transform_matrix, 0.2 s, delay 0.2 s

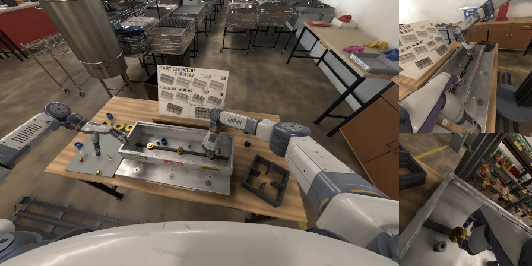R 500 -73 863, 0 0 -100, -94 35 0, 14, tips 15 26 124, 15 67 125, 6 43 74, -10 40 66, -22 39 59. L 442 391 1012, -44 -23 -87, -47 88 0, 96, tips 15 12 123, 21 -106 124, 4 -106 125, -13 -107 122, -28 -104 102. Base. Head 0 52. Camera 125 0 1525, 62 0 -79, 0 -100 0
right matrix: -0.346 -0.938 0.002 0.500 -0.938 0.346 0.005 -0.073 -0.005 0.000 -1.000 0.863; gripper: 0.014; thumb: 0.015 0.026 0.124; index: 0.015 0.067 0.125; middle: 0.006 0.043 0.074; ring: -0.010 0.040 0.066; little: -0.022 0.039 0.059
left matrix: -0.765 -0.472 -0.438 0.442 -0.410 0.882 -0.233 0.391 0.496 0.001 -0.868 1.012; gripper: 0.096; thumb: 0.015 0.012 0.123; index: 0.021 -0.106 0.124; middle: 0.004 -0.106 0.125; ring: -0.013 -0.107 0.122; little: -0.028 -0.104 0.102
base: 0.000 0.000 0.000
head: -0.001 0.907

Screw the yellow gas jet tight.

right matrix: 0.434 -0.901 0.003 0.500 -0.901 -0.434 -0.001 -0.073 0.002 -0.003 -1.000 0.863; gripper: 0.011; thumb: 0.015 0.030 0.124; index: 0.015 0.063 0.125; middle: 0.006 0.043 0.075; ring: -0.009 0.040 0.065; little: -0.021 0.039 0.060
left matrix: -0.765 -0.472 -0.437 0.442 -0.410 0.881 -0.234 0.391 0.496 0.000 -0.868 1.012
